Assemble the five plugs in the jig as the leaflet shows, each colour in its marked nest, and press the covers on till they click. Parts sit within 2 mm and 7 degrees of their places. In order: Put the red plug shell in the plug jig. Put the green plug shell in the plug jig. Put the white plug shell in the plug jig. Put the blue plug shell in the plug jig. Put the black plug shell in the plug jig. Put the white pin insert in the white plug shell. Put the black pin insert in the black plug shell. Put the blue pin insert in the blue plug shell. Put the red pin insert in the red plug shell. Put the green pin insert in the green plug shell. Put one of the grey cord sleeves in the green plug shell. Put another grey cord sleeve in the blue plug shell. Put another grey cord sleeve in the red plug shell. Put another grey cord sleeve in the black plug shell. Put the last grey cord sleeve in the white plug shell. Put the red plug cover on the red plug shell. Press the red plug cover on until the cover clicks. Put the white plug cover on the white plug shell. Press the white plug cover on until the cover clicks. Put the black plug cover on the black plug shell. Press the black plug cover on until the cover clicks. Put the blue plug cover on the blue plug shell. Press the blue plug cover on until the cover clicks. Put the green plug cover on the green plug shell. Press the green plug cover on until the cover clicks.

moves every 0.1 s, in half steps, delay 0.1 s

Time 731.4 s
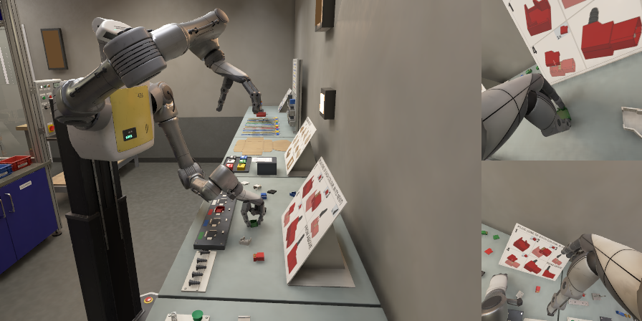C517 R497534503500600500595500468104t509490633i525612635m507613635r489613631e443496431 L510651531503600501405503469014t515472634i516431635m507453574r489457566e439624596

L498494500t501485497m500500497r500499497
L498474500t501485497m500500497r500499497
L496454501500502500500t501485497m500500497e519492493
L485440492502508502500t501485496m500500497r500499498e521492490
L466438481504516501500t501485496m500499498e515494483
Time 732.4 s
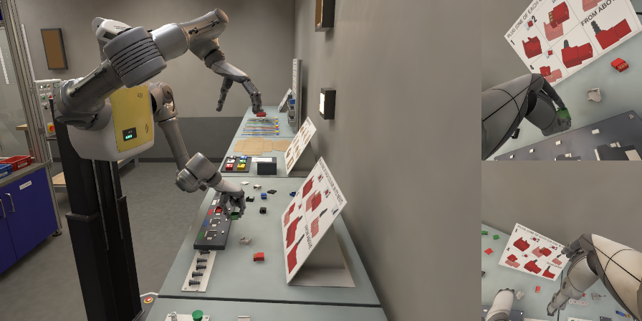C517 R497534503500600500595500468104t509490633i525612635m507613635r489613631e443496431 L485637516504600508400504495014t515471634i516431635m507452567r488453560e436624588

L408502446508524501500t500486496
L431504461504518501500t500485496
L455506475502510502500t500485496
L478506489t500485497
L491506497500502502500t500485497
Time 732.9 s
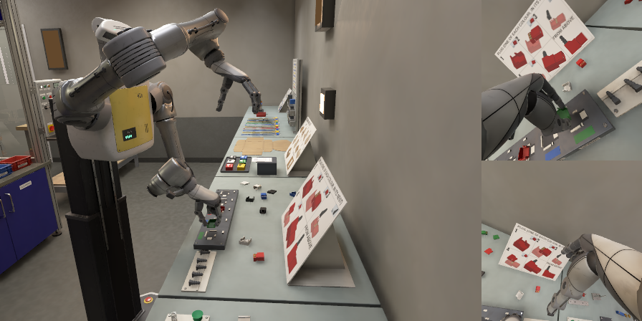C517 R497534503500600500595500468104t509490633i525612635m507613635r489613631e443496431 L469638507506599512400505509014t515471634i516431635m507452567r488453560e431624583

Lt500485496
Lt500485496
Lt500485496
Lt500485496
L498500502t500485496
Lt500485496
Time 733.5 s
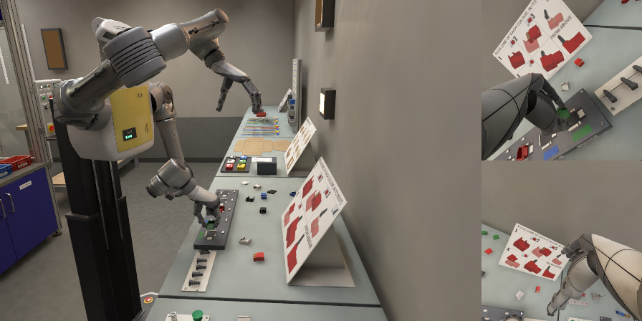C517 R497534503500600500595500468104t509490633i525612635m507613635r489613631e443496431 L469639507505599512401504509014t515471634i516431635m507452567r488453560e431624583

Lt500485496
Lt500485496
L498506502t500485496
L498518502t500485496
L498526502t500485496
L498524502498500500500t500485496
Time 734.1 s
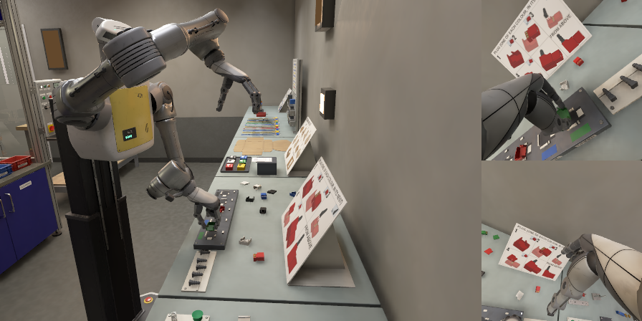C517 R497534503500600500595500468104t509490633i525612635m507613635r489613631e443496431 L469642507505599512401504509014t515471634i516431635m507452567r488453560e430625584

L498518502t500485496
L498514502t500485496
L500508502t500485496
L500502500498500500500t500485496
L498498502494500501500t500486496e506500509
